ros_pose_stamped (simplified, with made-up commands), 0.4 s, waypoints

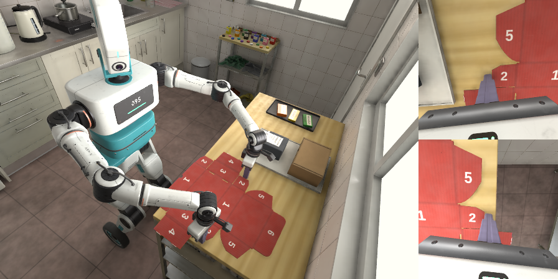R 604 -163 12, 0 0 -100, -11 -99 0, 0. L 604 224 12, 0 1 -100, 10 -100 -1, 0. Base. Camera 782 -527 932, -34 64 -69, 84 54 8
right_pose: {position: {x: 0.6038, y: -0.1633, z: 0.0121}, orientation: {x: 0.998, y: -0.057, z: -0.001, w: 0.002}}
right_gripper: {position: 0.0000}
left_pose: {position: {x: 0.6043, y: 0.2238, z: 0.0122}, orientation: {x: -0.999, y: -0.048, z: 0.000, w: 0.003}}
left_gripper: {position: 0.0000}
base: {forward: 0.0000, left: 0.0000, turn_left: 0.000}

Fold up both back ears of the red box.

right_pose: {position: {x: 0.6219, y: -0.1680, z: 0.0112}, orientation: {x: 0.999, y: -0.044, z: -0.001, w: 0.002}}
left_pose: {position: {x: 0.6114, y: 0.2146, z: 0.0218}, orientation: {x: -0.998, y: -0.066, z: 0.001, w: 0.000}}
left_gripper: {position: 0.0004}
